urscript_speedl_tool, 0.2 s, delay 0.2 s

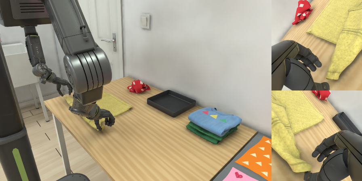R -150 514 733, 6 99 9, 55 -11 83, 30, tips 13 18 104, 18 61 105, 3 61 105, -11 61 102, -23 63 92. L -434 514 1074, 10 99 3, -94 11 -34, 30, tips 12 -18 104, 18 -60 105, 3 -61 105, -11 -61 102, -23 -63 92. Base. Camera 1311, 0 42 91, 100 1 0

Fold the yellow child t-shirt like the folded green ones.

speedl(in_tool([-0.007, 0.064, -0.061, 0.00, 0.00, 0.00]), a=5) # right
rq_move(158) # right
set_thumb([0.000, 0.000, 0.000]) # right
set_index([0.000, 0.000, 0.000]) # right
set_middle([0.000, 0.000, 0.000]) # right
set_ring([0.000, 0.000, 0.000]) # right
set_little([0.000, 0.000, 0.000]) # right
speedl(in_tool([-0.012, -0.068, -0.063, 0.00, 0.00, 0.00]), a=5) # left
rq_move(158) # left
set_thumb([0.000, 0.000, 0.000]) # left
set_index([0.000, 0.000, 0.000]) # left
set_middle([0.000, 0.000, 0.000]) # left
set_ring([0.000, 0.000, 0.000]) # left
set_little([0.000, 0.000, 0.000]) # left
set_base([0.000, 0.000, 0.00])
